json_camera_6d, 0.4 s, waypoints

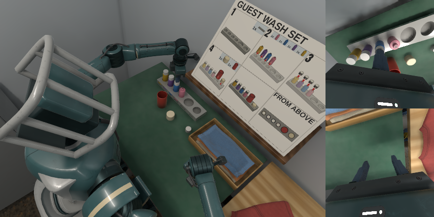R 131 270 819, 9 49 86, 61 66 -44, 64. L 77 -150 1139, -4 59 81, 9 80 -59, 0. Base. Camera 939, 4 -59 -81
{"right": {"position": [0.131, 0.270, 0.819], "rotation": [0.785, -0.571, 0.240, 0.612, 0.656, -0.442], "gripper": 0.064}, "left": {"position": [0.077, -0.150, 1.139], "rotation": [0.995, -0.055, 0.084, 0.094, 0.805, -0.586], "gripper": 0.000}, "base": [0.000, 0.000, 0.000]}

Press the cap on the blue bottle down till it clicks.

{"right": {"position": [0.131, 0.269, 0.819], "rotation": [0.785, -0.571, 0.240, 0.612, 0.656, -0.442], "gripper": 0.064}, "left": {"position": [0.076, -0.144, 1.147], "rotation": [0.995, -0.051, 0.089, 0.094, 0.807, -0.583], "gripper": 0.000}, "base": [0.000, 0.000, 0.000]}
